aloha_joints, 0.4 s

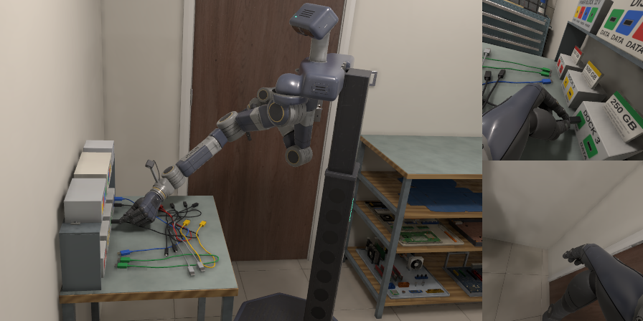R joints 27 5 -3 128 14 -98 -17, 388 -280 134, 0 0 -100, 100 0 0, 96, tips 15 -12 123, 21 106 124, 4 106 125, -13 107 122, -28 104 102. L joints -28 62 116 70 7 19 3, 532 484 37, 70 46 -54, 55 -84 -1, 0, tips 13 -39 124, 17 -53 126, 6 -45 63, -10 -42 56, -22 -42 52. Torso joints 660. Base. Camera -224 1760 834, 26 -90 -36, -95 -30 8
[-0.487, 1.080, 2.027, 1.221, 0.123, 0.329, 0.045, 0.00, 0.013, -0.039, 0.124, 0.017, -0.053, 0.126, 0.006, -0.045, 0.063, -0.010, -0.042, 0.056, -0.022, -0.042, 0.052, 0.467, 0.094, -0.060, 2.234, 0.251, -1.715, -0.291, 1.00, 0.015, -0.012, 0.123, 0.021, 0.106, 0.124, 0.004, 0.106, 0.125, -0.013, 0.107, 0.122, -0.028, 0.104, 0.102, 0.660, 0.000, 0.000, 0.000]

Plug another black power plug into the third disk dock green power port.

[-0.474, 1.079, 2.015, 1.199, 0.120, 0.322, 0.043, 0.00, 0.017, -0.059, 0.116, 0.020, -0.030, 0.116, 0.006, -0.045, 0.064, -0.010, -0.043, 0.056, -0.022, -0.042, 0.052, 0.465, 0.098, -0.063, 2.229, 0.247, -1.715, -0.287, 1.00, 0.015, -0.012, 0.123, 0.021, 0.106, 0.124, 0.004, 0.106, 0.125, -0.013, 0.107, 0.122, -0.028, 0.104, 0.102, 0.660, 0.000, 0.000, 0.000]
